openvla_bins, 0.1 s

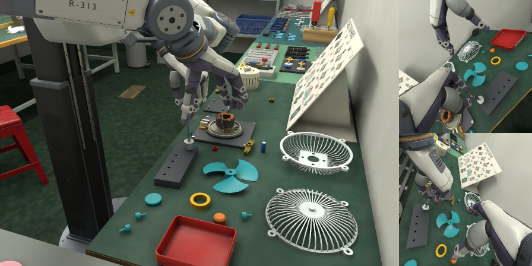R 18 -47 642, 0 88 47, 74 -31 59, 96, tips 15 -12 123, 21 106 124, 4 106 125, -13 107 122, -28 104 102. L -26 -57 782, 0 88 48, -83 -27 49, 4, tips 16 -33 123, 16 -59 124, 6 -44 73, -10 -40 65, -21 -39 58. Base. Camera 459, 0 -88 -48

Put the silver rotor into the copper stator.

128 128 128 128 128 128 255 128 128 128 128 128 128 128 128 128 128 128 128 128 128 128 128 134 131 128 128 128 26 128 128 128 128 128 128 128 128 129 128 128 129 128 128 128 128 128 128
